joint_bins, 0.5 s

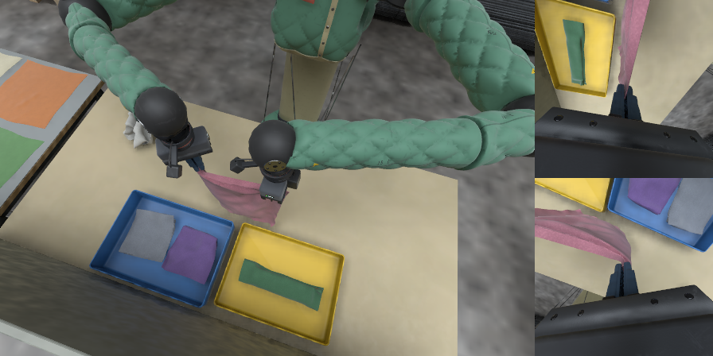R joints 81 43 -74 105 89 -95 -154, 771 -155 270, 0 11 -99, 58 -81 -9, 3. L joints 94 32 -91 101 90 -99 -21, 773 72 276, 0 16 -99, -100 1 0, 2. Torso joints 719. Base. Camera 988 84 847, -39 -9 -92, -31 95 4

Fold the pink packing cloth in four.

120 137 128 150 125 132 141 0 123 134 128 150 125 130 144 5 128 128 128 128
